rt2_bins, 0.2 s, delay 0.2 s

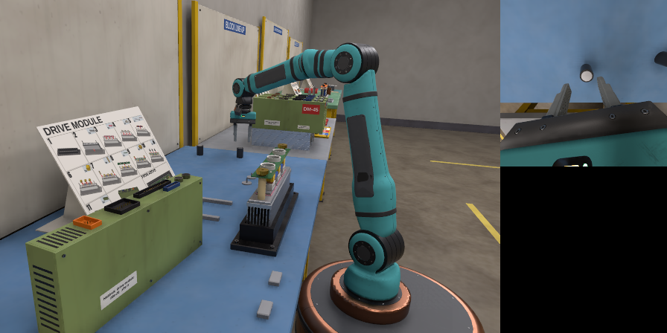R 607 -441 86, 1 0 -100, 99 16 1, 50. Camera 297 1130 433, 16 -95 -28, -98 -18 4

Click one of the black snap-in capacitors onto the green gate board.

0 129 128 112 128 128 129 140
